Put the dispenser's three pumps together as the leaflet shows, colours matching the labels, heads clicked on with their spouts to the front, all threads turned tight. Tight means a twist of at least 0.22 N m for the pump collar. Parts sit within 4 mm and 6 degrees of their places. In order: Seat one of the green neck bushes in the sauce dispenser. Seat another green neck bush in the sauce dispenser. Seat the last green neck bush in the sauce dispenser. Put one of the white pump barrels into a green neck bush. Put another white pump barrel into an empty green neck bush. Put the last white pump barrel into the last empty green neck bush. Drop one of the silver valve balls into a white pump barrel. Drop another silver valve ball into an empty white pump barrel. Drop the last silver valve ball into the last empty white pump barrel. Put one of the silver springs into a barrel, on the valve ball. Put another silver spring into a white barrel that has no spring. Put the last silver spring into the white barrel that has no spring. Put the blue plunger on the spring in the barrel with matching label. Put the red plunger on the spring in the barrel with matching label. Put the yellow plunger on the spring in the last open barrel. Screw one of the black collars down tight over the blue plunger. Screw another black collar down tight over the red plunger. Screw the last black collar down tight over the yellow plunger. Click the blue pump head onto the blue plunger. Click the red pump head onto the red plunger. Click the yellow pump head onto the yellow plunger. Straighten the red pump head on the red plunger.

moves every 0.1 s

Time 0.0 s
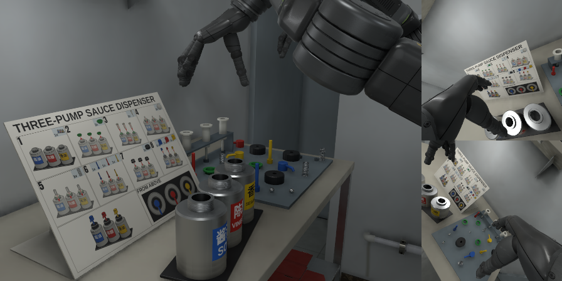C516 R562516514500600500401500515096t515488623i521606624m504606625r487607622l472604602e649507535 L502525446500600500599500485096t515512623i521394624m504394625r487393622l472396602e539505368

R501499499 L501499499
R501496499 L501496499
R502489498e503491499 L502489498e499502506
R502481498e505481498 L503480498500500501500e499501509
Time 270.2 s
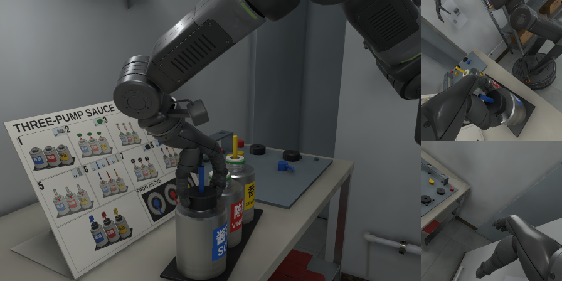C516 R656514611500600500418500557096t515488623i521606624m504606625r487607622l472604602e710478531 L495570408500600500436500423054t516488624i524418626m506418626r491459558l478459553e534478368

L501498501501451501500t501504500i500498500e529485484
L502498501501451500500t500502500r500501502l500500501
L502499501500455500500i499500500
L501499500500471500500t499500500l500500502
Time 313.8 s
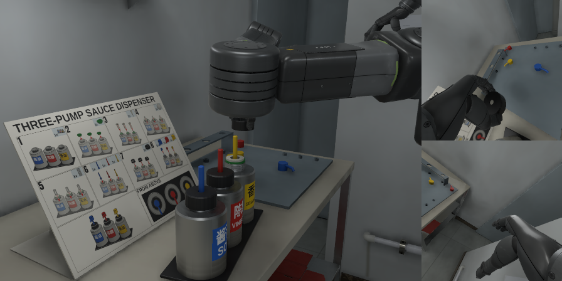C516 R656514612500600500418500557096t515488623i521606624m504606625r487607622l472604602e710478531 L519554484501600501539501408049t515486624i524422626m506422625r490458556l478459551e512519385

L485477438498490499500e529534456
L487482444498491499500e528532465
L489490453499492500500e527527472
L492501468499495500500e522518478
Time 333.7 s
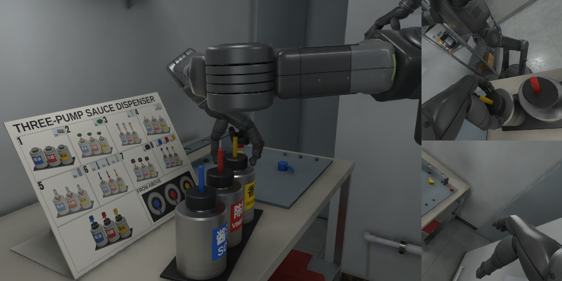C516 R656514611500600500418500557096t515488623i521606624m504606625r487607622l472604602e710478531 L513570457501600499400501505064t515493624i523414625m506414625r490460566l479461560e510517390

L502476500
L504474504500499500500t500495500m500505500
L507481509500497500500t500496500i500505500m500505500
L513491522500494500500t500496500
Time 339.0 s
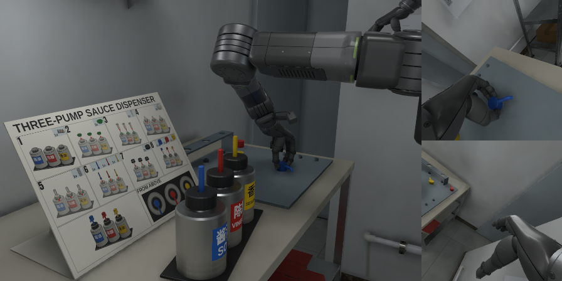C516 R656514612500600500418500557096t515488623i521606624m504606625r487607622l472604602e710478531 L555599533500600500426500433024t515475624i524435625m506436625r490460566l478461559e513512455

hold
Lt501485496i499509497m500507497r500500497l501500497
Lm500508497r500500497
Lt501485496l501499498
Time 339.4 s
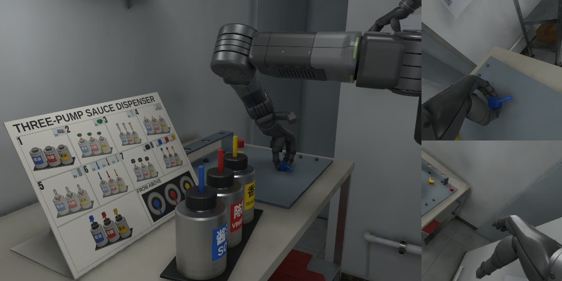C516 R656514612500600500418500557096t515488623i521606624m504606625r487607622l472604602e710478531 L555599533500600500426500433022t515474624i524436625m506436625r491460562l479461556e513512455

Lt502484496r500500497l500500498
Ll500500498
Lt502483496r499500497l500500498
L500493498l500499498e500494500
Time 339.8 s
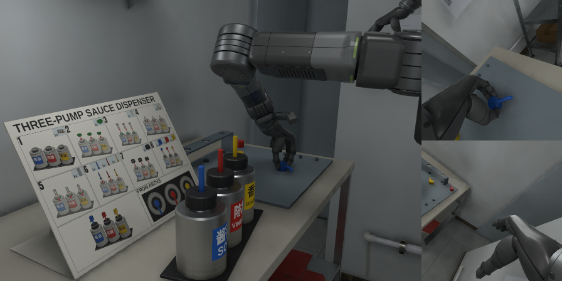C516 R656514612500600500418500557096t515488623i521606624m504606625r487607622l472604602e710478531 L555599533500600500426500433022t515474624i524436625m506436625r490460559l479461553e513512455

L500484497e499488497
L499475488500499500500t502483495i498509498r500499498l500499499e494485485
L497472474500497500500e487487470
L495472460500495500500e484493455
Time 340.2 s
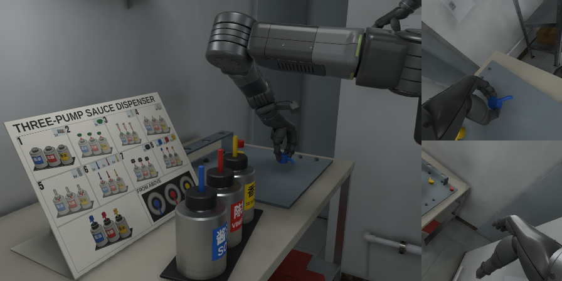C516 R656514612500600500418500557096t515488623i521606624m504606625r487607622l472604602e710478531 L554590526500600500428500431022t515473624i524436626m506436625r490459557l478459552e511507449

L493476451500493500500r500498499l500499499e483499442
L491478447500492500500e487503438
L489480445500492499500e491509432
L488480445499493499500e497512431
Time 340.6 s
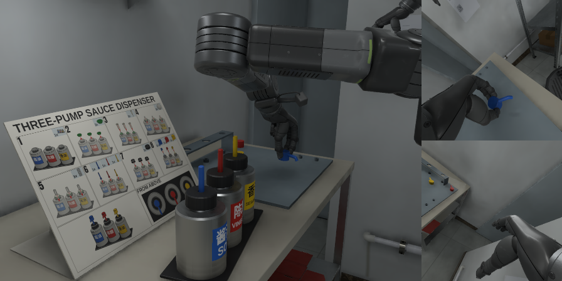C516 R656514612500600500418500557096t515488623i521606624m504606625r487607622l472604602e710478531 L550581505500600501436501423022t515473624i524436626m506436625r490458556l478458551e505508423

L486481446499493500500
L485481446499492500500
L484481446499492500500
L482480447499492500500
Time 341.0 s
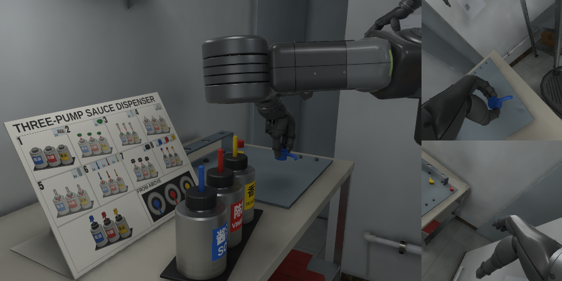C516 R656514612500600500418500557096t515488623i521606624m504606625r487607622l472604602e710478531 L545574486500600501444501417022t515473624i524436626m506436625r490458556l478458551e509515394

L481481448499493500500
L479481448499493499500
L477481449499493499500e539527450
L475481450499493500500e540526457
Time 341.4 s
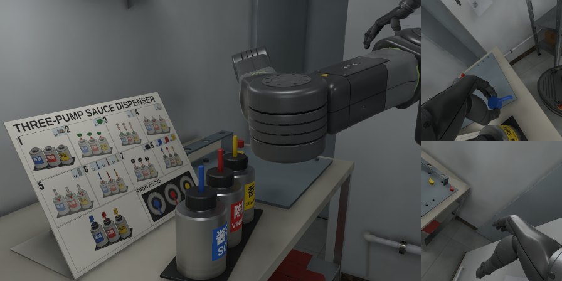C516 R656514611500600500418500557096t515488623i521606624m504606625r487607622l472604602e710478531 L535566463501600501454501411022t515473624i524436626m506436625r490458556l478458551e523527369

L475481451498493500500e538522464
L472480451498492499500e536518470
L471480452499492499500
L469480453499493499500
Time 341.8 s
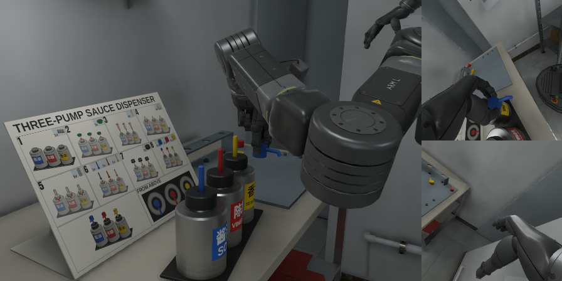C516 R656514611500600500418500557096t515488623i521606624m504606625r487607622l472604602e710478531 L524558443501600500465500406022t515473624i524436626m506436625r490458556l478458551e538535356

L468480454499493500500
L466480455499493500500e515501490
L465480456499493500500e510502494
L464481458499493499500e504499497
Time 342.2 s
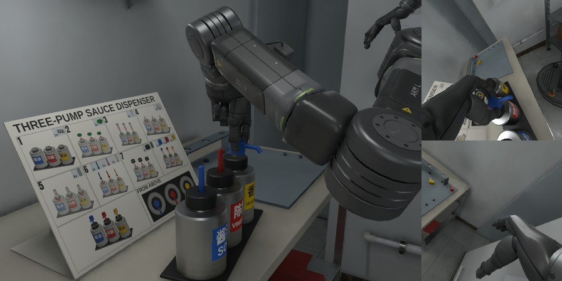C516 R656514611500600500418500557096t515488623i521606624m504606625r487607622l472604602e710478531 L510551425501600499475500403022t515473624i524436626m506436625r490458556l478458551e546536351

L463481458500493499500
L464486462500494500500
L469493469499495500500
L478501479499496500500
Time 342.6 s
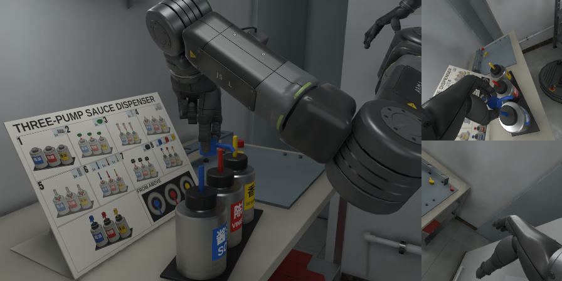C516 R656514611500600500418500557096t515488623i521606624m504606625r487607622l472604602e710478531 L497547410502600499484500401022t515473624i524436626m506436625r490458556l478458551e546534351

L488509489
L495511497
L499506500t500483495m499507498
hold
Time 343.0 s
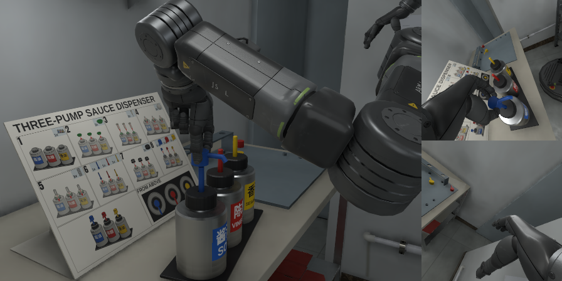C516 R656514611500600500418500557096t515488623i521606624m504606625r487607622l472604602e710478531 L495551408502600499485500401022t515473624i524436626m506436625r490458556l478458551e546534350

hold
hold
hold
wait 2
L501499503t503484496i499510497m500508497
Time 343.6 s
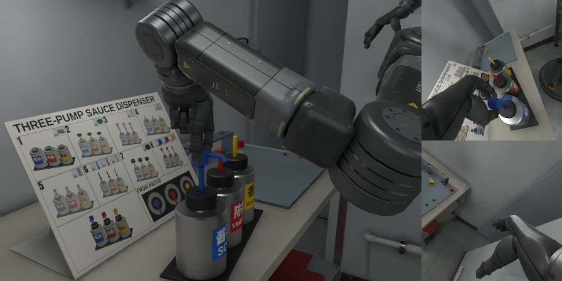C516 R656514611500600500418500557096t515488623i521606624m504606625r487607622l472604602e710478531 L495551408502600499485500401022t514473624i524436626m505435626r490458556l478458551e547534350

hold
hold
hold
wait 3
L501501500
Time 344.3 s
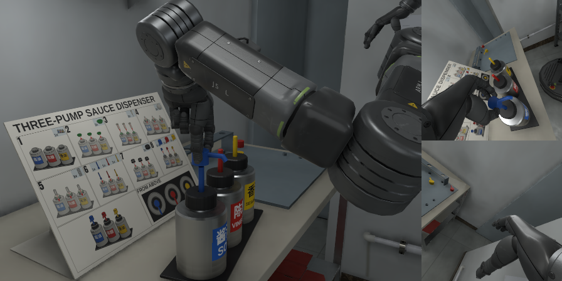C516 R656514611500600500418500557096t515488623i521606624m504606625r487607622l472604602e710478531 L495551409502600499485500401022t515473624i524436626m506436625r490458556l478458551e546534350

L501503499500500499500
L501505499
L501505500
Le501506501
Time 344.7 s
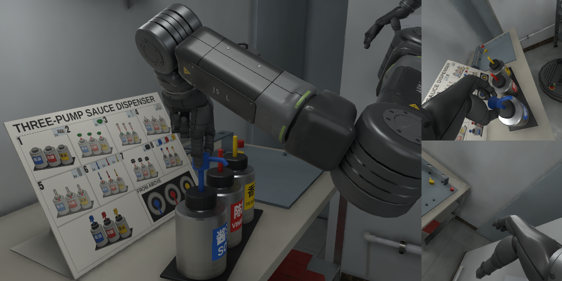C516 R656514611500600500418500557096t515488623i521606624m504606625r487607622l472604602e710478531 L495553408503600499485500401022t515473624i524436626m506436625r490458556l478458551e547534350

hold
hold
hold
L501503500499500500500t503472490i497515495m500513495r500500501l500500501
L501505500t506457479i496523490m500520490
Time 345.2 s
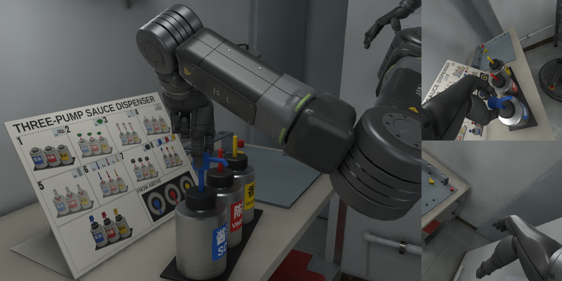C516 R656514611500600500418500557096t515488623i521606624m504606625r487607622l472604602e710478531 L496553408503600499485499401021t515473624i524436625m506436625r490458556l478458551e547535350

L501506500t506454476i496525489m499522489
L500507500t506454476i496526489m498523489r499499499l501500500
L500507501
L500507501t507455476m502520490
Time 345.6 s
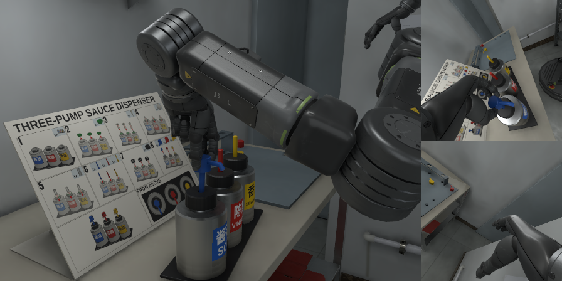C516 R656514611500600500418500557096t515488623i521606624m504606625r487607622l472604602e710478531 L495554408503600499485499401017t509471623i531442624m512436625r490457556l478458551e547536350

L501508500t511455476i489520491m494525487l500500499
L501508500t516455476m494526486
L500509500
L499510500t520455476i494522490m499526487
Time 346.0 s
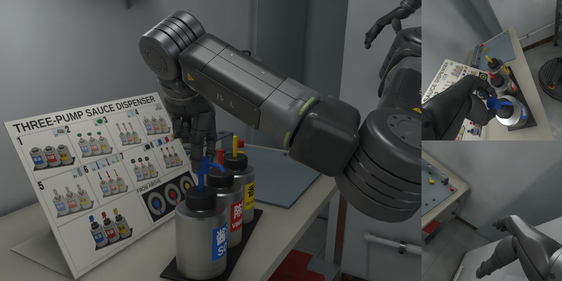C516 R656514611500600500418500557096t515488623i521606624m504606625r487607622l472604602e710478531 L496555408502600499485499401019t509471623i524438625m503437625r489457556l478458551e548536350

L498509500t512455476m501524488
L499509500
Lt509454475
L500510500
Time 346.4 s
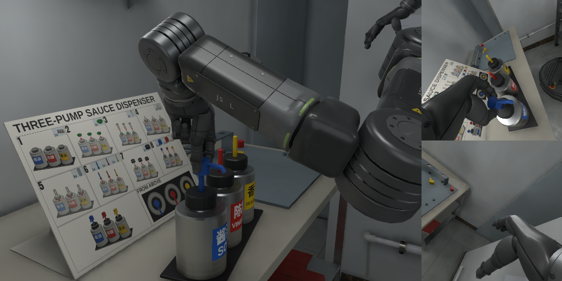C516 R656514611500600500418500557096t515488623i521606624m504606625r487607622l472604602e710478531 L496555408502600499485500401020t510473624i524438625m509437625r489457556l478458551e548536350

L500511500
hold
L499511499
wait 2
L499509499t510459481i496520492m496520490
L499507499t508466487i497516494m496517493
